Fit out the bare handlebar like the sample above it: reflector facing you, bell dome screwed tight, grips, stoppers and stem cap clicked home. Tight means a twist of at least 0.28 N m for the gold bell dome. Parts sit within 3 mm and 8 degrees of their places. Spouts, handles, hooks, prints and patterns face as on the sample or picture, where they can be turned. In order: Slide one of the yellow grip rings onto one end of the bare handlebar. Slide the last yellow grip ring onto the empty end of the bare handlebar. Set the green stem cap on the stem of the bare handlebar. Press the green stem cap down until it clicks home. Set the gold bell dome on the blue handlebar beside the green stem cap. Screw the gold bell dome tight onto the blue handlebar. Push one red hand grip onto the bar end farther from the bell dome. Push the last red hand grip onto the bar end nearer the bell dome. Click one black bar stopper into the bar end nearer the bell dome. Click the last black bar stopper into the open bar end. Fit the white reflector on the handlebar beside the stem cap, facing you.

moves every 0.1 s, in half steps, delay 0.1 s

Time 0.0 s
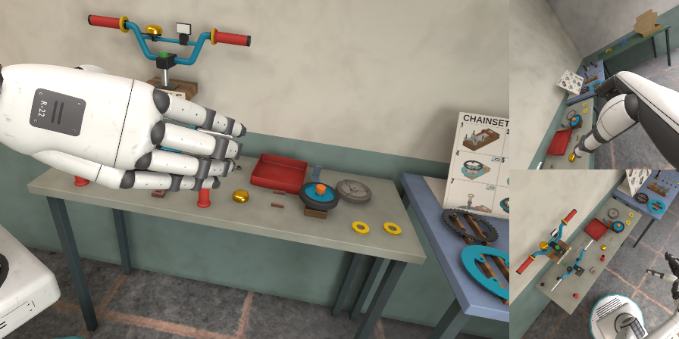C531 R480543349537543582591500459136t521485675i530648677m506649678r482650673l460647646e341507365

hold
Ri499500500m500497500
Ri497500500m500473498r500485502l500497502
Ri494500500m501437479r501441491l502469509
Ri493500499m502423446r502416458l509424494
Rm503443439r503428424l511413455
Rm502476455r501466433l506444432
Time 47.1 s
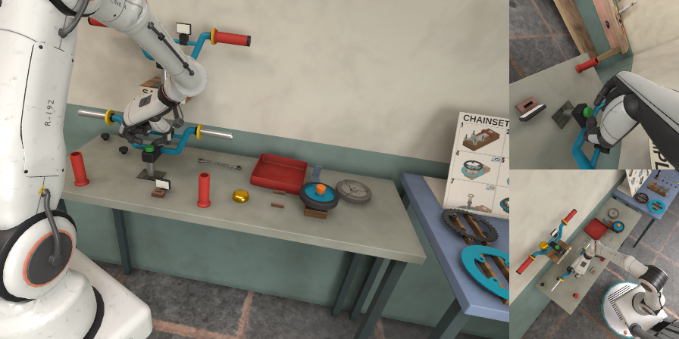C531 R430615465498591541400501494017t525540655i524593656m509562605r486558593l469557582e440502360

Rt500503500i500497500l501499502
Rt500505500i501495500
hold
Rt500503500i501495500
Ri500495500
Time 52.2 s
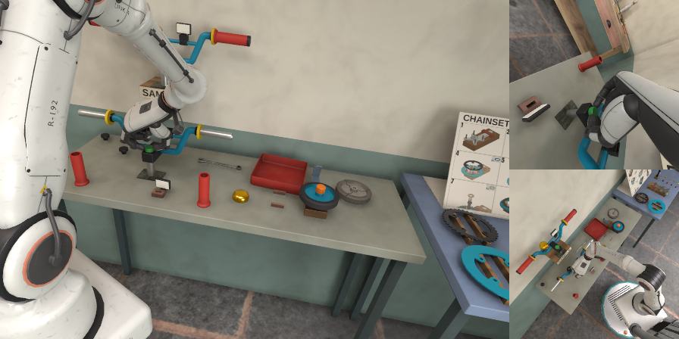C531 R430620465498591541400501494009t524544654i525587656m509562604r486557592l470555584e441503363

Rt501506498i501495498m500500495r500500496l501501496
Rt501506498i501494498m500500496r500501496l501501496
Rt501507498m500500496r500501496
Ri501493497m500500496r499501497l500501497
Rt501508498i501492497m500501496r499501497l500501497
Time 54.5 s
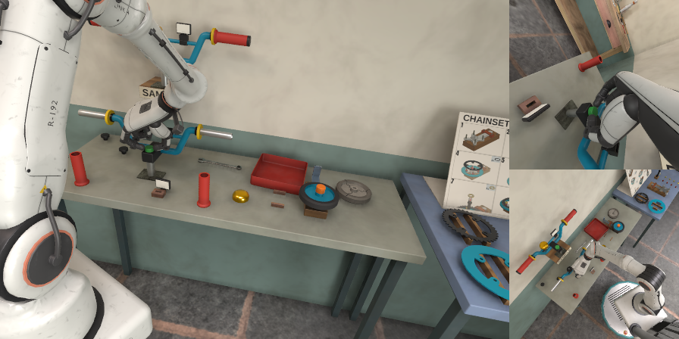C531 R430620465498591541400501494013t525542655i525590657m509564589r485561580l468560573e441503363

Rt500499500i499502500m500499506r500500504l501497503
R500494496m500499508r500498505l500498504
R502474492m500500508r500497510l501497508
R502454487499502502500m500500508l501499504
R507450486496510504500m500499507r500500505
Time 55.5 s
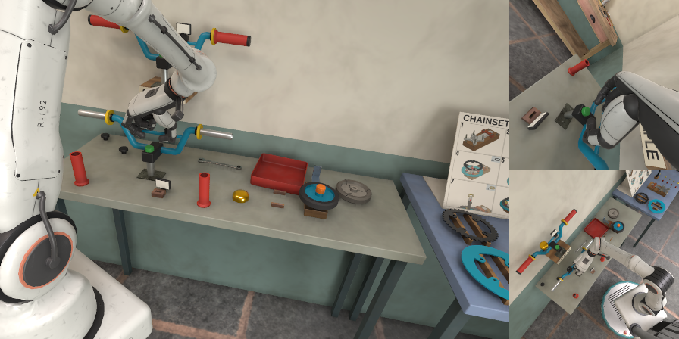C531 R436608461497594533401493512026t523534657i523600659m509562605r486558592l469556582e441500355

R558492473484532510500t500498502i500501502l501500502
R563494474484532510500
R563496474486532511500t501499500l501499501
R563498474486532511500
R563502474484532510500
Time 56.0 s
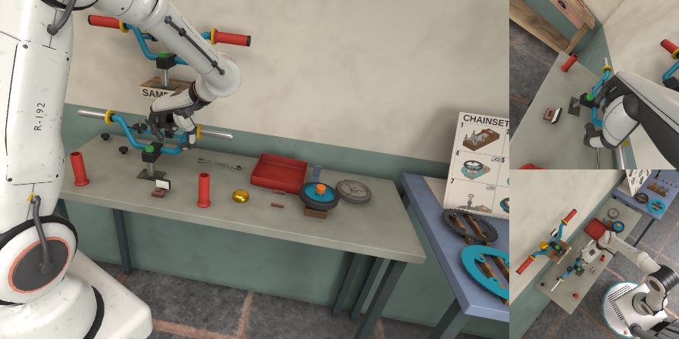C531 R454607453494598519413486547036t521527664i522606666m509562605r486558594l470556584e445499350

R562506475484530510500
R562510475486530511500
R562514475486530511500
R563520478483530512500
R564524481483530512500
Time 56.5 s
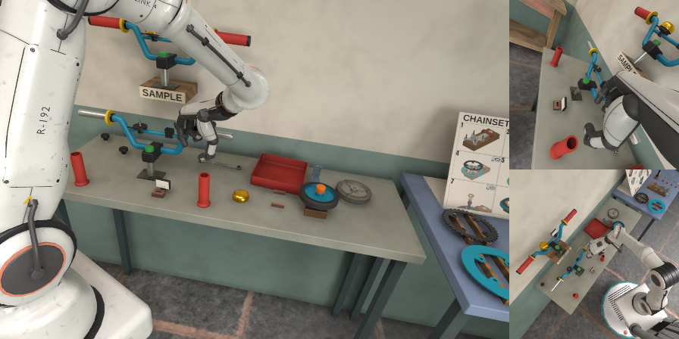C531 R471609446486599507432485572036t521527664i522606666m509562605r486558594l470555584e452501351

R560528483485530512500
R562532489484530514500
R564538492484530514500
R563540496485530512500
R561542499487528513500
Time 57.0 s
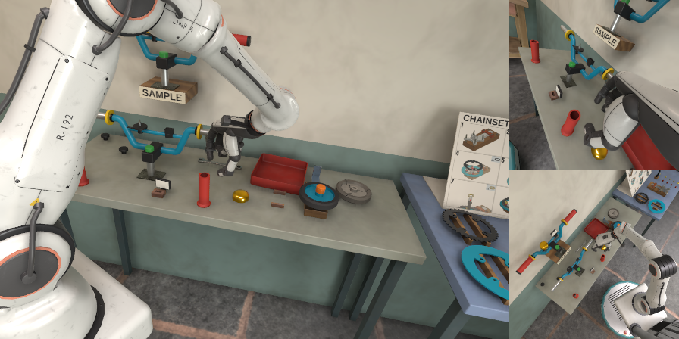C531 R488618443472596497457490590036t521527664i522606666m509562605r486558594l470555584e464507356

R562546502486528515500
R563548503487528516500
R559546503488528514500
R547536504493522510500
R537528503495518506500
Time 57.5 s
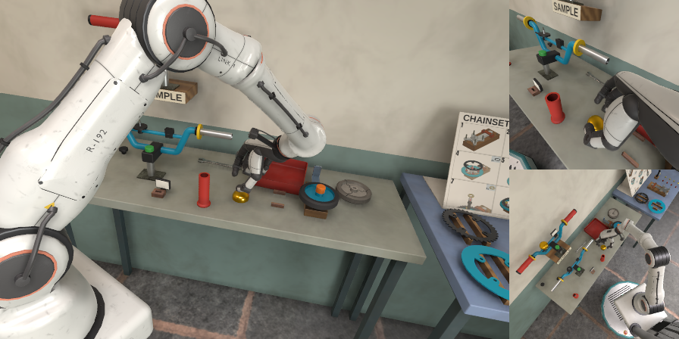C531 R503631443456589494483498599036t521527664i522606666m509562605r486558594l470555584e478518362

R520514501496510503500
R504504500
hold
hold
hold
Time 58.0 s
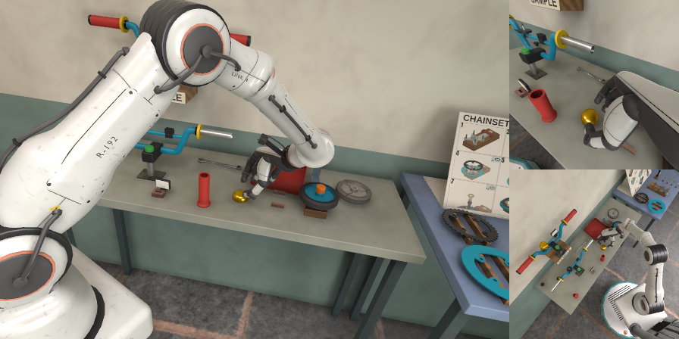C531 R507634444453588495489500599036t521527664i522606666m509562605r486558594l470555584e479520362

hold
R497498501
hold
hold
hold
R496514500
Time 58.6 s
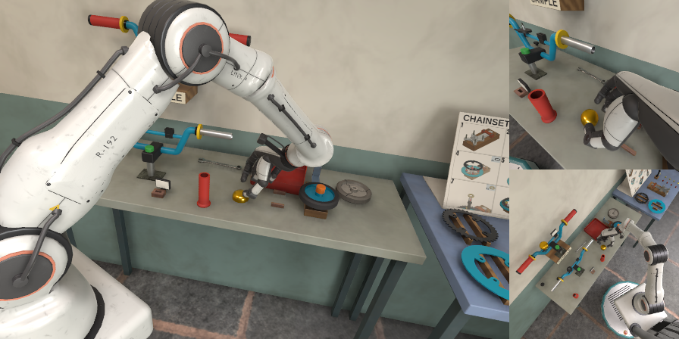C531 R507634444453588495489500599036t521527664i522606666m509562605r486558594l470555584e479519363

R492528498
R490536497
R492534498
R491534500
R492532498t501503496i501497495
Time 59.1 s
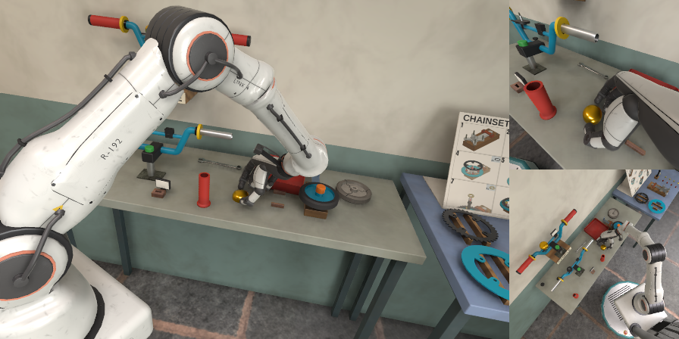C531 R505642444453588495489500599036t522527663i522605665m509562605r486558594l470555584e481523365

R493522496t501505491i501496491
Rt500505492i501495492
Rt499504495i501495496
Rt498501503i500498500
Rt499506503i501493500m500500497r500500497l500501498
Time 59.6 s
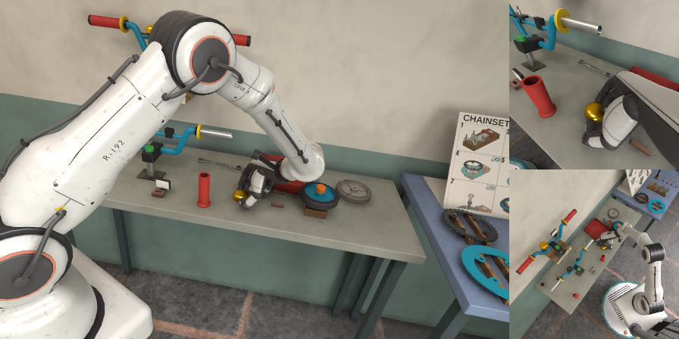C531 R504645444453588495489500599029t524532655i523602656m509562605r486558594l470555584e482523365

Rt499511501i501488498m500499495r500500496l501501496
Rt499513499i502486496r500500496
Rt499513496i502487494m500500495r500500496l501501496
Rm500500495r500500496l501501497
Rt500514493i502486494r500501496l501501497
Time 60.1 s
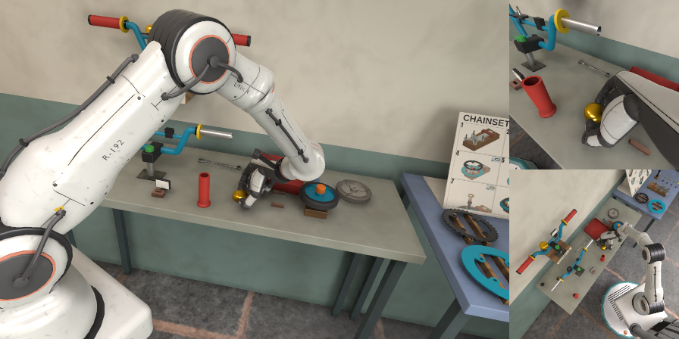C531 R504644444454588494489501599027t525533656i523599656m509561598r486557588l470557579e481523365

Ri502487496m500500496r500501496l500501497
Rm500500496r500501496l500501497
hold
R499498497m500501496r500501496l500501497
R497484496498502499500
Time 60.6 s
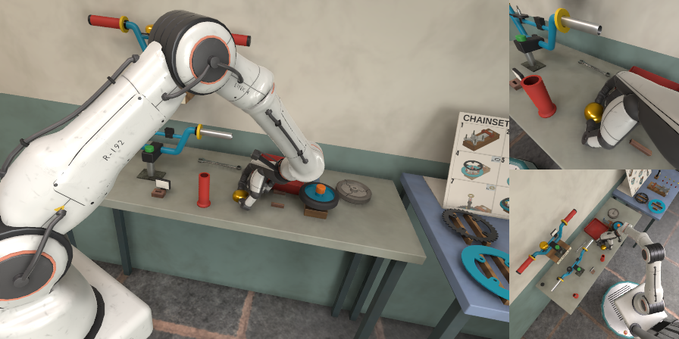C531 R504645444454588495489500599027t524532655i524599656m509562592r486559582l469559575e482523365

R495466497494504499500
R487454498485508499500t501514496m500502498r499502498l500500499
R482452495476512499500
R472450493471516499500
R466446492471518499500
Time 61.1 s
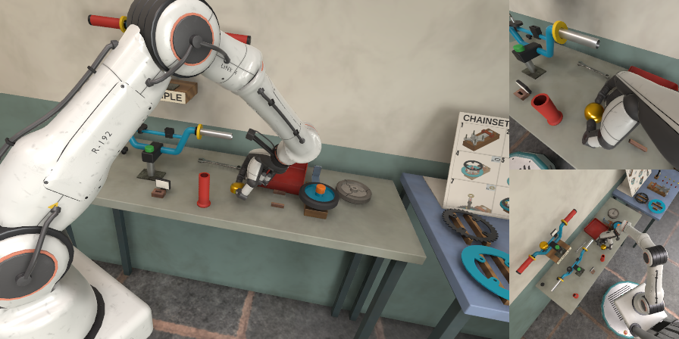C531 R501635443453587487497514599028t523533655i523599656m509564589r485560580l469559572e476517363

R462446492474518498500
R458446490475518496500
R455448491476520495500
R455450491476522495500
R453454492477522493500
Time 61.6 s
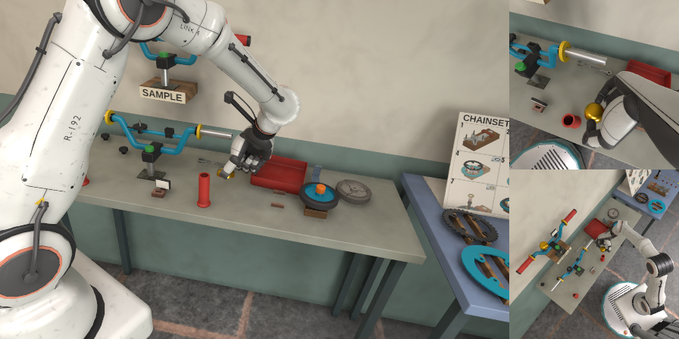C531 R490621440452584475517536592028t523533655i523599656m509564589r485560579l469559572e461507358

R450456493480520490500
R449458499483520489500
R447462502486520488500
R447464507489518486500
R448464510493518483500
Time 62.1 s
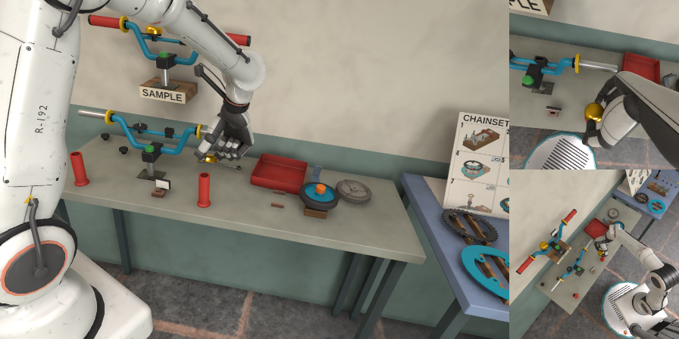C531 R477611439455585472539547579028t523533655i523599656m509564589r485560579l469559572e447499350

R448466514495518484500
R446468518497518483500
R448470519502518483500
R450470519505518485500
R450472524509516487500t502514496
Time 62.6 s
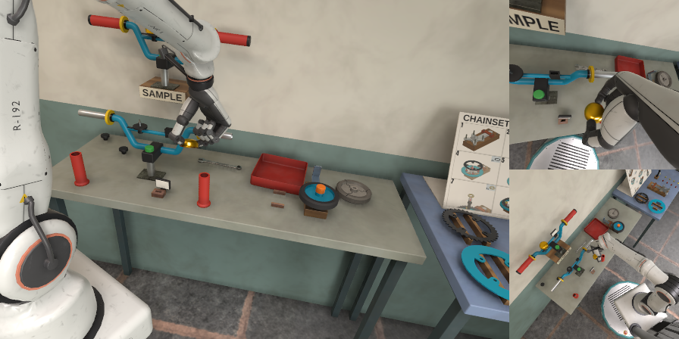C531 R463602444465591478560540570028t523533655i523599656m509564589r485560579l469559572e437495342

R448476527509516487500
R449480530511516488500
R448482532514514489500
R448488532515514492500
R448490536517514493500
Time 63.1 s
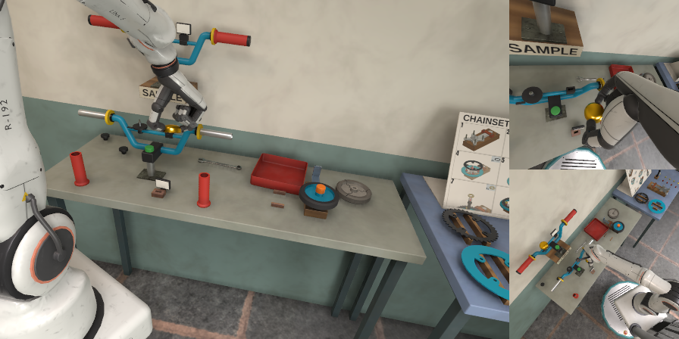C531 R450597453474596492573525563028t524533655i523599656m509564589r485560579l469559572e432494337

R447490538519512494500
R448492536521510495500
R450492537521510497500
R450494537521510499500
R451496538522510500500
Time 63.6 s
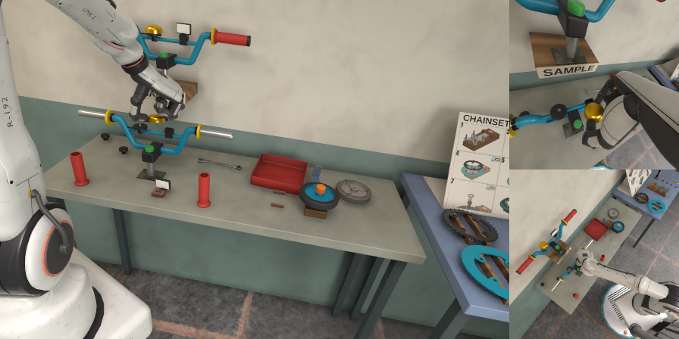C531 R436595465480597512581510558028t524533655i523599656m509564589r485560579l469559572e429494337

R451498538523512503500
R457500532522512505500
R460502529522510505500
R465506525520510505500
R472510520517510506500
